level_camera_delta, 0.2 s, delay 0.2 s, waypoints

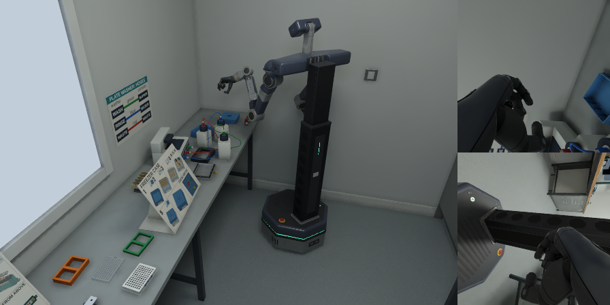R 573 1278 2221, -63 71 -32, 51 6 -86, 13, tips 17 27 106, 17 67 108, 6 43 74, -10 41 66, -22 39 60. L -70 754 2192, -51 79 -35, 76 22 -62, 17, tips 17 -25 107, 17 -70 108, 6 -43 74, -10 -40 66, -21 -39 59. Base. Camera 1906, -1 49 87, 100 2 0

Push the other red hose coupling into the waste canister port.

R500500500500500500499t500500500i500500500m500500500r500500500l501500499 L509497499502506501499t500500500i500500500m499499500r500500500l501500499 B500500500
